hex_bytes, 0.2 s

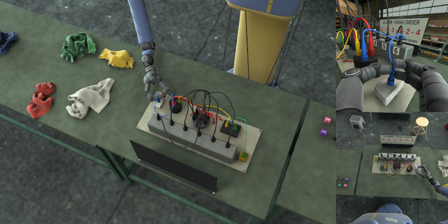R -213 1686 984, 25 13 -96, -96 -5 -26, 1, tips 0 -12 157, 15 9 158, -15 15 160. Base. Camera 2623, -8 88 47, 100 9 0

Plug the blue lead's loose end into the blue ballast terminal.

8038077FE800800800FFF800800800800800800800800800800800800
